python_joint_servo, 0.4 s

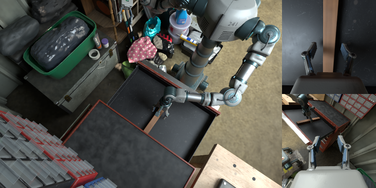R joints -19 34 70 125 -71 87 -59, 296 -460 1170, 79 54 -28, 61 -70 37, 53. L joints 63 9 -79 76 44 -80 65, 569 -16 882, 34 0 -94, -1 -100 0, 74. Torso joints 436. Base. Camera 878 47 2055, -28 -19 -94, -57 82 1
right.servo_j([-0.329, 0.586, 1.227, 2.186, -1.238, 1.518, -1.027])
right.gripper.move(0.053)
left.servo_j([1.099, 0.165, -1.379, 1.319, 0.773, -1.395, 1.132])
left.gripper.move(0.074)
torso.move(0.436)
base.move(0.000, 0.000, 0.000)

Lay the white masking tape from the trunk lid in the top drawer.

right.servo_j([-0.389, 0.566, 1.252, 2.134, -1.398, 1.466, -0.920])
right.gripper.move(0.052)
left.servo_j([1.115, 0.176, -1.365, 1.362, 0.785, -1.434, 1.142])
left.gripper.move(0.080)
